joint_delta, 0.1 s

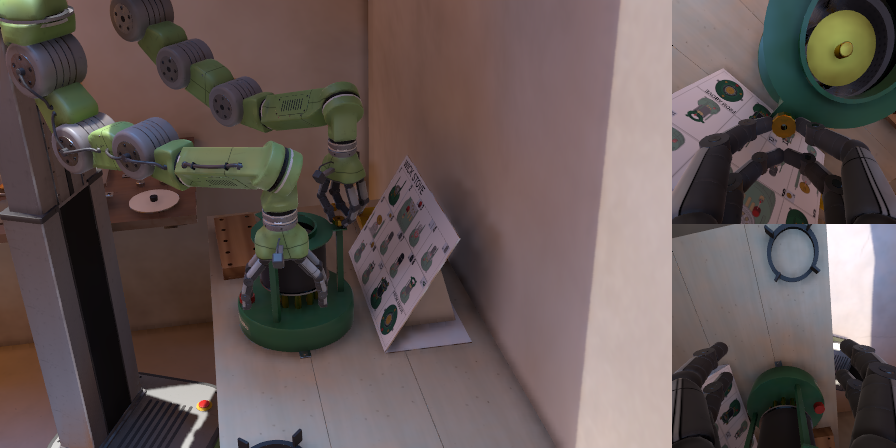R joints 19 27 59 16 135 127 -80, 609 -378 249, 0 0 -100, -96 -27 0, 119, tips 19 -67 146, 18 68 147, -18 67 147, -18 -68 147. L joints -24 55 3 49 128 136 128, 634 -47 244, 0 0 -100, -91 42 0, 18, tips 18 17 146, 18 -18 146, -18 -6 143, -18 6 143. Torso joints 812. Base. Camera 1012 -1473 1034, -23 84 -48, 97 25 -2

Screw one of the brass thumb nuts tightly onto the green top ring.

R500500501500500500500501i500500500m500500500r500500501 L499524503449530456242485t500484494i500523490m500512494r500488494 B500500500
